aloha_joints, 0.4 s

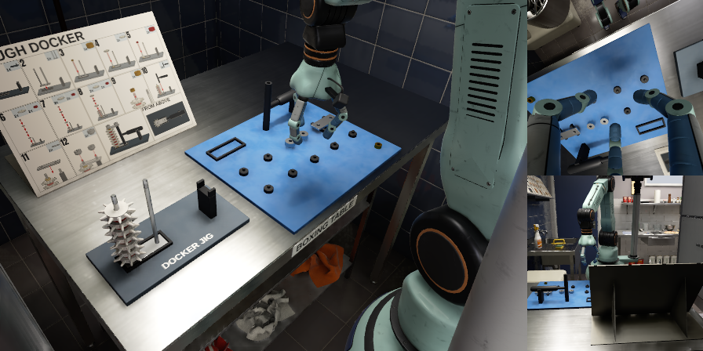R joints 27 3 119 5 51 -61, 335 -165 153, 1 1 -100, 85 52 1, 58, tips 0 -37 147, 32 18 147, -32 19 147. Torso joints 283. Base. Camera -13 423 598, 47 -60 -65, -76 -64 4
[0.465, 0.054, 2.079, 0.086, 0.893, -1.064, 0.41, 0.000, -0.037, 0.147, 0.032, 0.018, 0.147, -0.032, 0.019, 0.147, 0.283, 0.000, 0.000, 0.000]

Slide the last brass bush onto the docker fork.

[0.750, 0.212, 1.983, 0.114, 0.849, -1.369, 0.41, 0.000, -0.037, 0.147, 0.032, 0.018, 0.147, -0.032, 0.018, 0.147, 0.283, 0.000, 0.000, 0.000]
